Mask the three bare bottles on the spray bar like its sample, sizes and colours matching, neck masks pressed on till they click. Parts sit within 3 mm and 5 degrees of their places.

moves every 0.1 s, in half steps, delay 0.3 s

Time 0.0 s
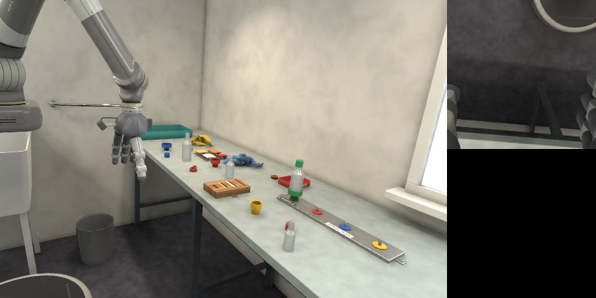C514 R431574466500600500443500582152t500408676i530590678m500590678r470590678e368429470

hold
B501500497
B503500489
B506500478
B508500467
R501500498 B511500457
R500500497 B513499449
B515499441
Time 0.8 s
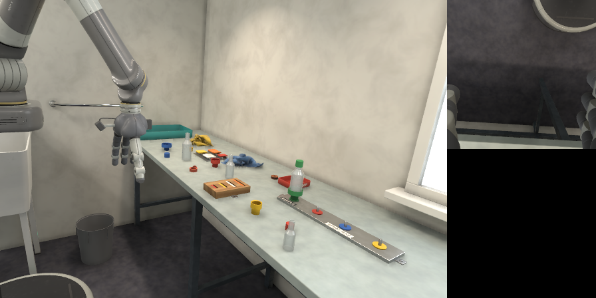C514 R432574460500600500448500585152t500408676i530590678m500590678r470590678e370429468

B517499435
B519499430
R500500500 B520499426
B520499423
R498500499 B520498423
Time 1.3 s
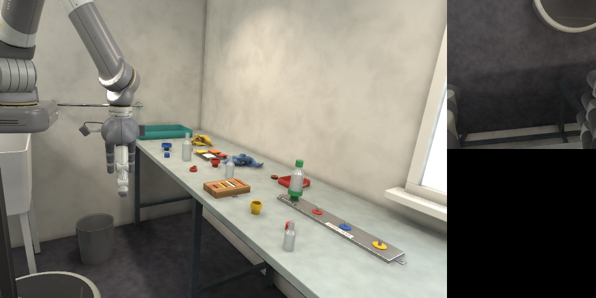C514 R432574437500600500466500594152t500408676i530590678m500590678r470590678e372429459

B520498424
B519499428
B518499431
B517499435
B515499442
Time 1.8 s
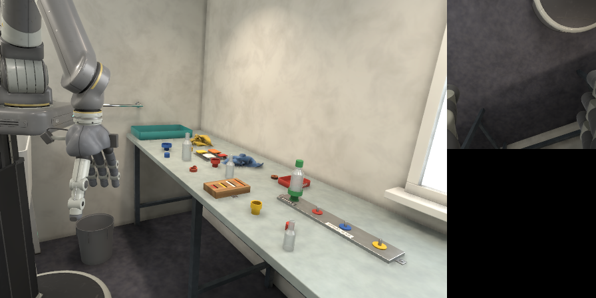C514 R424574406500600500495500600152t500408676i530590678m500590678r470590678e373429445

B513499451
B511499460
R502500501 B508499470
B505499480
B502500490
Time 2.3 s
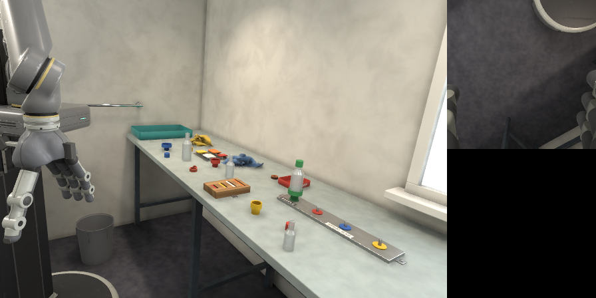C514 R412574385500600500518500598152t500408676i530590678m500590678r470590678e371429434

R500498503 B504500500
B511500509
B522500518
B532500527
B541501535
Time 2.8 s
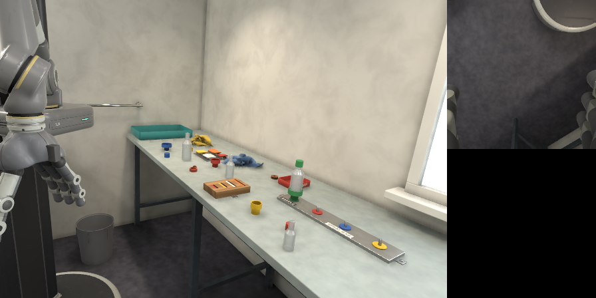C514 R410573381500600500523500597152t500408676i530590678m500590678r470590678e370429431

R504500501 B548502542
B555502545
B560502547
B563503551
B565503553
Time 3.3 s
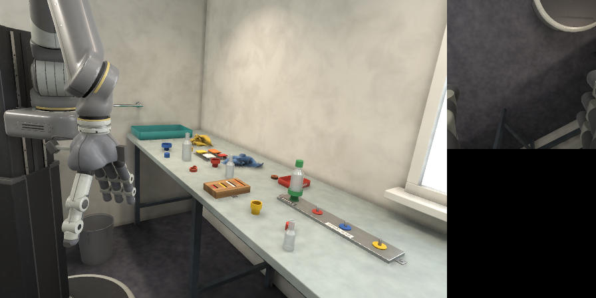C514 R448574389500600500509500600152t500408676i530590678m500590678r470590678e403429433

B566503552
B565503551
B562503550
B557503545
B551502540
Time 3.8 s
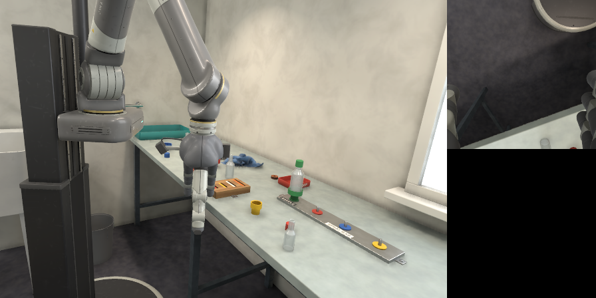C514 R501574409500600500489500599152t500408676i530590678m500590678r470590678e448429442

B544502534
B536502528
B527501520
R496500499 B516501511
R495500496 B506501504
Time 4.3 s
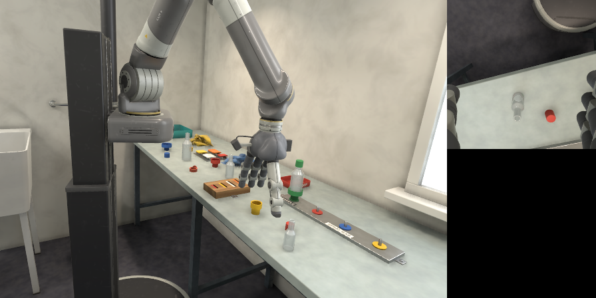C514 R536574429500600500475500597152t500408676i530590678m500590678r470590678e475429454

R495498496
hold
hold
hold
R498502506t500508500i500492500m500492500r500492500 B500500500
